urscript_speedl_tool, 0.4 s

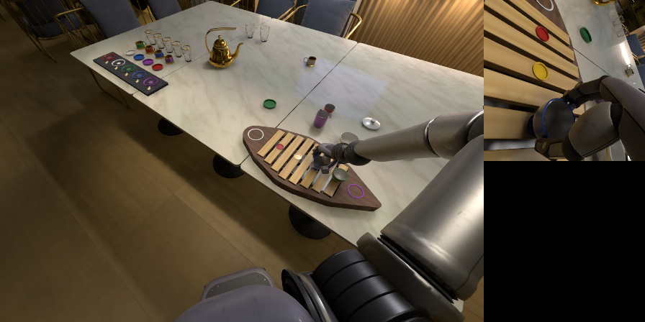R 292 587 408, 6 100 2, -26 0 97, 46, tips 14 9 104, 18 68 105, 4 67 106, -8 34 55. Base. Head -15 55. Camera 675, 0 82 57, 100 0 0

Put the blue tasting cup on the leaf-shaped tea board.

speedl(in_tool([0.001, 0.001, 0.018, 0.03, -0.01, 0.00]), a=5)
rq_move(155)
set_thumb([0.000, 0.000, 0.000])
set_index([0.000, 0.000, 0.000])
set_middle([0.000, 0.000, 0.000])
set_ring([0.000, 0.000, 0.000])
set_base([0.000, 0.000, 0.000])
set_head([0.00, 0.00])
